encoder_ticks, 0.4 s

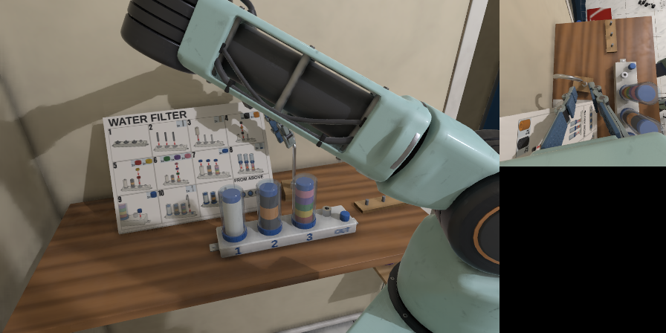R joints -34 61 -80 94 40 65 59, 503 -226 1053, -12 -40 -91, -96 28 0, 30. Torso joints 414. Base. Camera 0 336 1367, 67 -58 -47, -68 -74 -5
1657,2742,1141,3121,2498,2784,2715,30,414,0,0,2048

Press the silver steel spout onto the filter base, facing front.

1698,2777,1193,3151,2543,2707,2685,30,414,0,0,2048
